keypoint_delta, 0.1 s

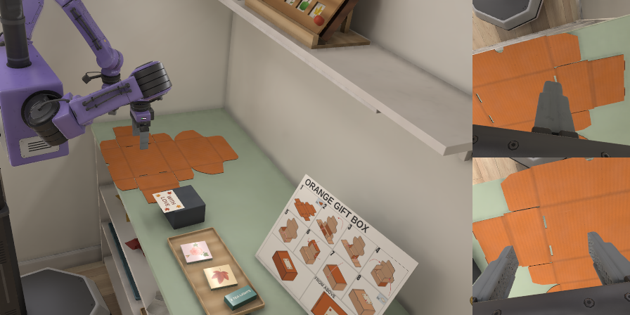R -257 923 1559, 0 100 0, -41 0 91, 88. L -388 906 1720, 0 100 0, 1 0 100, 0. Base. Camera 1874, 5 53 85, 100 -9 0

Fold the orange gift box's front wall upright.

R516525526501500501501499501 L492515476503499500495499501 B500500500
